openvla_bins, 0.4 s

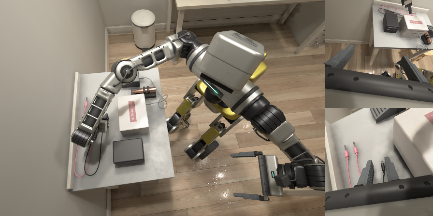R -286 37 870, 4 -34 94, 100 10 -1, 28. L 242 217 596, -80 18 57, 8 -91 40, 110. Base. Camera 903, 3 -42 -91

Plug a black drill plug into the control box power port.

128 140 156 128 128 128 64 128 128 128 128 128 128 255 128 128 128
